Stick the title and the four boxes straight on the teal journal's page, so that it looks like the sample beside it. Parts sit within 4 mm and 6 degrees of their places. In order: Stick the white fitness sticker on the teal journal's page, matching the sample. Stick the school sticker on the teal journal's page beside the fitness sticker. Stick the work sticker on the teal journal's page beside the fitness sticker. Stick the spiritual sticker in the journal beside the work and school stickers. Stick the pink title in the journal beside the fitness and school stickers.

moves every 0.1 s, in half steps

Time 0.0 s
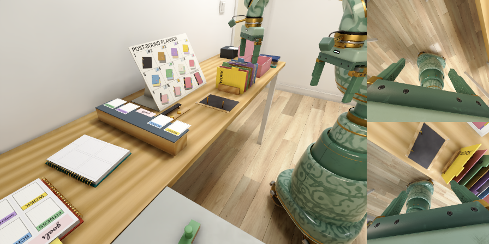C532 R565561473500600500483500598110e600493535 L601562386500600501482499598110e634514321

hold
B501501498
B502503494
L500500500 B505507487
B508510480
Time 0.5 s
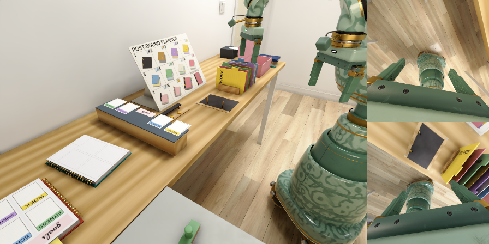C532 R565561474500600500485500599110e601493535 L599562387500600501484499599110e632514321

B510514472
B513517466
R502498499 B515520460
B518523455
B520525449
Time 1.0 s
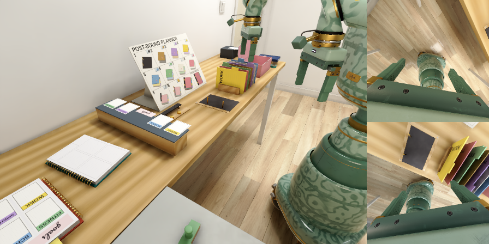C532 R565561479500600500497500600110e608493535 L589562388500600501496499600110e612514319

B522528444
B524530439
B526532435
B528534430
B529535427
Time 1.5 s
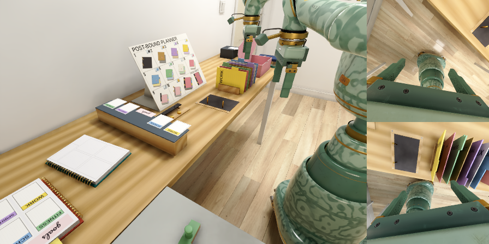C532 R568561490500600500522500598110e622493534 L568562396500600501522499598110e577514323

B530537425
B530537423
B531538422
B532539420
B532539421
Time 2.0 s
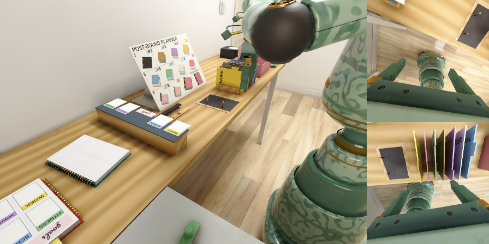C532 R574561501499600500549500587110e638493528 L547562411501600501548499588110e536514337

B532538421
B532538422
B531537423
B530536425
B528535428
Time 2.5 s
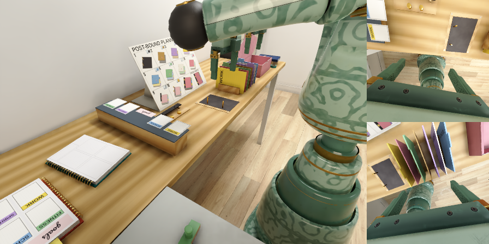C532 R581561509500600500569500572110e652493518 L533562428501600500568499573110e500514363

L502498499 B527534431
B525532436
B524529440
B522527445
B519525451
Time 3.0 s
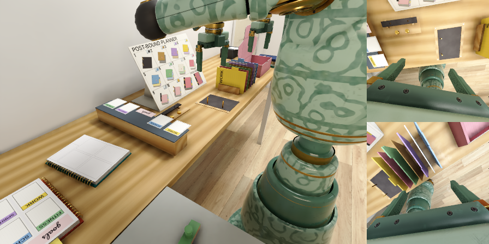C532 R590561515500600500585500553110e660493507 L524562448501600500584499554110e478514391

B517522456
R501498498 B514519462
B512516468
B509512475
B507509482
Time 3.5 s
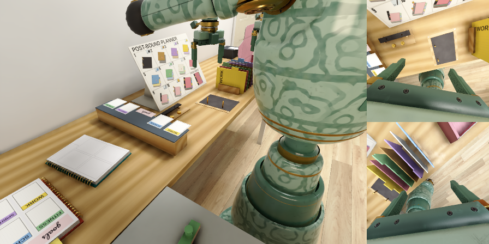C532 R595561516500600500590500543110e664493500 L521562458501600500590499543110e468514409

B505506489
hold
hold
hold
hold
